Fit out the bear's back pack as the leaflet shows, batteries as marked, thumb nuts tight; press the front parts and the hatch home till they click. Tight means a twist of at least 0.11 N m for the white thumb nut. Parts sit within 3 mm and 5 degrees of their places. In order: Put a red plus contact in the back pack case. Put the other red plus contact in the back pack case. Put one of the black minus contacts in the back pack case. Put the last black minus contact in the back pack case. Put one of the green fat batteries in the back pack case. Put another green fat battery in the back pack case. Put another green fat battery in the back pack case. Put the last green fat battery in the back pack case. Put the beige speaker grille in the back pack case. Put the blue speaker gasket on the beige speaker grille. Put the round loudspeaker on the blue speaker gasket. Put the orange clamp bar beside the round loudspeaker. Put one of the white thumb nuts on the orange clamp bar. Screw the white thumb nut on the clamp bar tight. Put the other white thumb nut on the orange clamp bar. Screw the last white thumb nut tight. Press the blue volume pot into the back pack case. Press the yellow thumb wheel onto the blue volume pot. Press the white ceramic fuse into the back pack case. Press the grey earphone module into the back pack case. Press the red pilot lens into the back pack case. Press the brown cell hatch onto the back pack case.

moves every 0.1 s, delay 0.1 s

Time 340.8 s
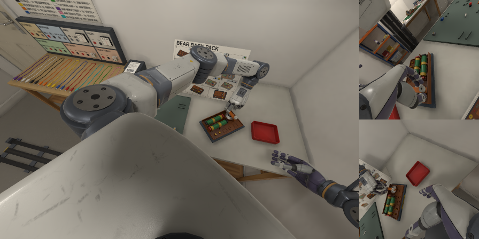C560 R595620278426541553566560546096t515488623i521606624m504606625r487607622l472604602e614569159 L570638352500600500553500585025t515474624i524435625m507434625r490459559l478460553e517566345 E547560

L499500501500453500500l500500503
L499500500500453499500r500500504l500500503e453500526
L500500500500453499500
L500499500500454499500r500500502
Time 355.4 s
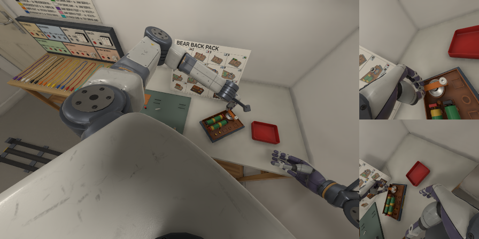C560 R595620278426541553566560546096t515488623i521606624m504606625r487607622l472604602e614569159 L571639351499600500418500443008t516465624i523443625m506441625r490460559l479460554e477559363 E547560

L500499501500528499500
L501499500499524500500m500507497r500499499l500499499
L501500500499521500500
L501499501500518500500
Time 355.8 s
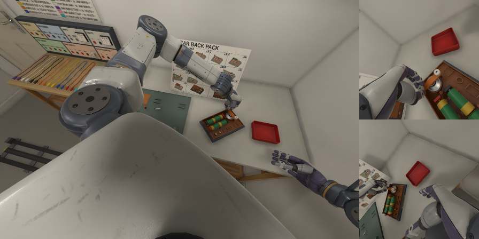C560 R595619278426541553566560546096t515488623i521606624m504606625r487607622l472604602e614569159 L570638351500600500402500481008t515465624i523443625m506441625r490459557l478459552e475552365 E547560

L501499501500511500500t498484494r499499499l500500499
hold
hold
hold
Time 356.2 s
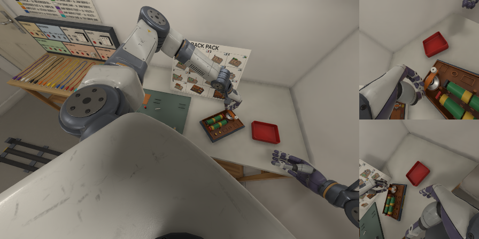C560 R595619278426541553566560546096t515488623i521606624m504606625r487607622l472604602e614569159 L570638352500600500400500498008t515465624i523443625m506441625r490458556l478458551e477548365 E547560

L501498501500498500500t499491498i499504499m500504499
L501497501500496500500t501500500i500501500m500501500
L500497501500492500500t500502500i500498500m500498500
L500498500500488500500t500503499i500496499m500496499
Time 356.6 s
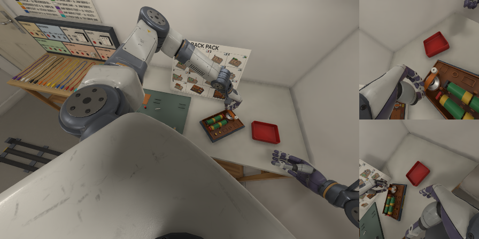C560 R595619278426541553566560546096t515488623i521606624m504606625r487607622l472604602e614569159 L570638352500600500400500495010t515467625i524442625m506441625r490458556l478458551e476548365 E547560

L500499499500481500500t499505500i500492500m500493500r500500502l500501501
L500501499500474500500i500493500r501503503l501502505
L500501500500468500500t500503500r500501506l501501504e503516498
L500500501501464500500r500501504
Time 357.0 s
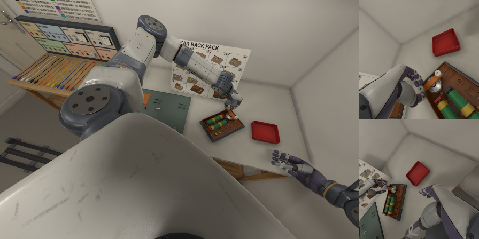C560 R595619278426541553566560546096t515488623i521606624m504606625r487607622l472604602e614569159 L571638351500600499405500470022t514472625i524435625m506434625r490459558l478460553e474554365 E547560

L501500500501460500500l500501504
L501501499500456500500r500500502l500501504e527516493
L501500500500452500500r500500502l501501503
L501500500500449501500r500500502l501500502
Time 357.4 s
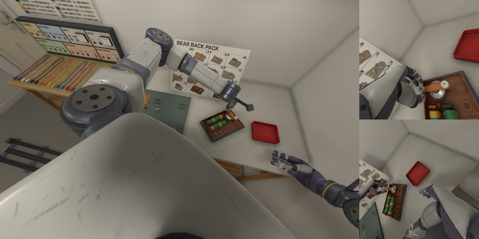C560 R595620278426541553566560546096t515488623i521606624m504606625r487607622l472604602e614569159 L571638352501600499435500424024t515473624i524434625m506434625r490460563l478461558e481561363 E547560

L500501499500448501500r500500502e542516483
L500501499500447501500r500500502
L500500500500450501500
L500501499500455502500e531514481
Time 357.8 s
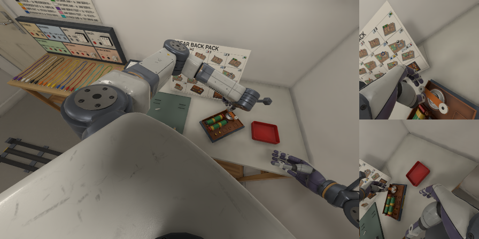C560 R595620278426541553566560546096t515488623i521606624m504606625r487607622l472604602e614569159 L571638352502600500503500400024t515473624i524434625m506434625r490460565l479461560e496568357 E547560

L500501499500472502500
L500501499500489501500
hold
hold
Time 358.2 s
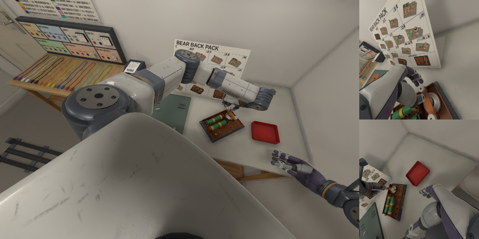C560 R595619278426541553566560546096t515488623i521606624m504606625r487607622l472604602e614569159 L571638352500600500544500410024t515473624i524434625m506434625r490460566l479461560e504572351 E547560

hold
L500501500t500495500i500503500m500505500
L501502500
L500502500500501500500i500504500m500505500
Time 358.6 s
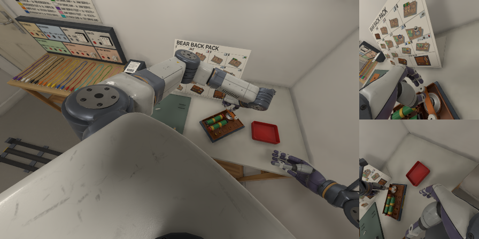C560 R595619278426541553566560546096t515488623i521606624m504606625r487607622l472604602e614569159 L571638352500600500544500410022t515472624i524434625m506435625r490460566l479461560e504572351 E547560

Lt500496500i500504500m500505500
L499500500500502500500t500496500i500504500m500505500
L500500500500503500500t500501500i500504500m500505500
L500500500500508500500i500504501m501500500
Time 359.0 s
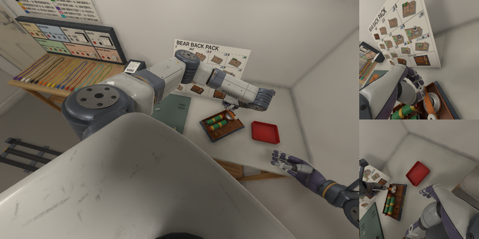C560 R595619278426541553566560546096t515488623i521606624m504606625r487607622l472604602e614569159 L571639352500600500542500409012t515467625i524440625m506441626r490460566l479461560e504572352 E547560

L500500500500517500500i500504500
L501500500500531500500t500495499i500501499m500503499
L501500500500543500500t501488497i499503498m499507497r500500498l500500498e472485517
L500500499500550500500t501486496i499504498m499508497r500500497
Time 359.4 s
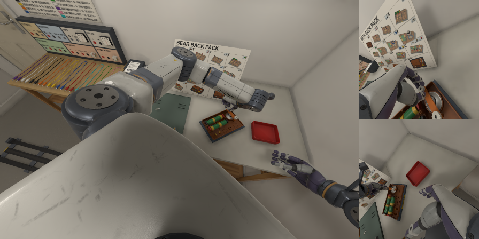C560 R595619278426541553566560546096t515488623i521606624m504606625r487607622l472604602e614569159 L571639352500600500520500402012t515469624i524442626m507441626r490460566l479461560e500570354 E547560

L500500499499551499500r500500497l501500497e462481518
L500500500499549499500t500487496i499506498m500507497r500500497
L500500500500547499500t499486495m500508496r500500497l501499497
L500500499500543500500t498487496i499505498m500507497r500500497e470485509
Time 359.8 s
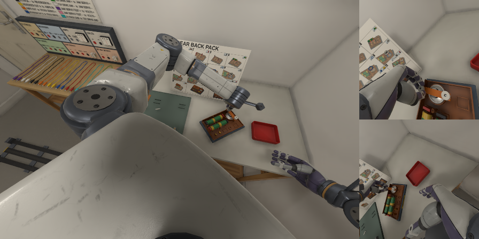C560 R595619278426541553566560546096t515488623i521606624m504606625r487607622l472604602e614569159 L571639352500600500451500413009t517466624i524443625m506443625r490460562l479461557e486563361 E547560

L500499499500539500500t498486496i499506498m500508497r500500497l500500498
L500500500499535499500t499484495m500509496r500499497l500500498
L500500500499532499500t499487496i498505498m500508496l500500498e490486503
L500500500500528500500t498490497i499504499m500507497r500499498l500499498
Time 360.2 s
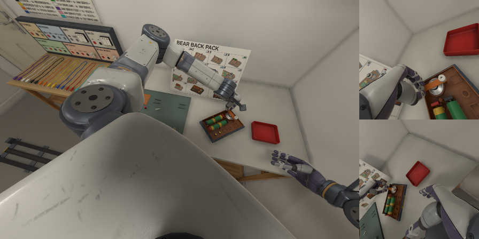C560 R595619278426541553566560546096t515488623i521606624m504606625r487607622l472604602e614569159 L571639352500600500412500453008t516466624i524443625m506442626r490460559l479460554e476558364 E547560

L500500499500525500500t498488496i499505498m500508496
L500500499499521500500t498489497i499504499m500507497r499499499l500499499
L500500499499518500500l500499499e508483500
L500500500500511500500r500499499
